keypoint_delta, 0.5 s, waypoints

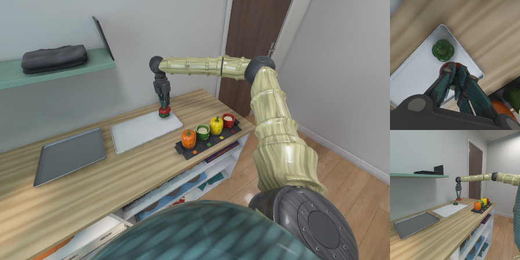R -190 474 706, 0 100 1, 91 1 -41, 10. Base. Head -29 45. Camera 1432, 0 71 70, 100 0 0

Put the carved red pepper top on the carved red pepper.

R623484495505501481501500513 B500500500
